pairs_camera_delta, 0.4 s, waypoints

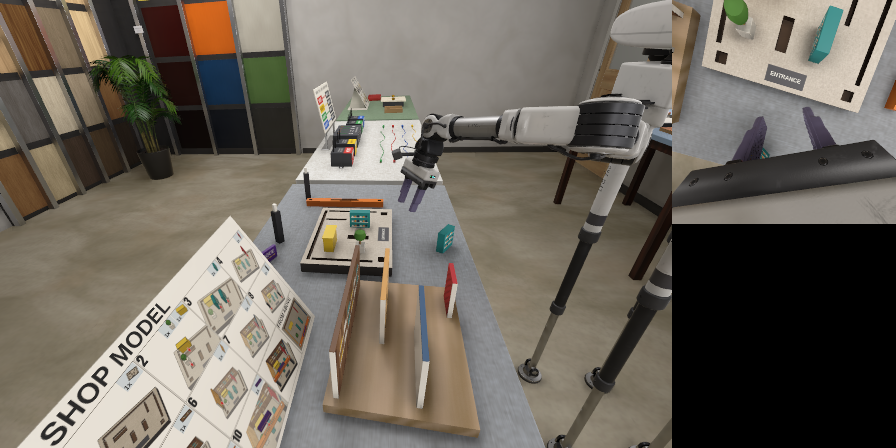R 212 -62 937, -25 86 44, -35 -50 79, 52. Base. Camera 549, -5 -87 -49

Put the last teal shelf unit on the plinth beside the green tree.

position x=+99 y=+29 z=-25 rotation rx=-3.6 ry=-17.9 rz=-12.2 | base forward=+0 left=+0 turn_left=+0.0
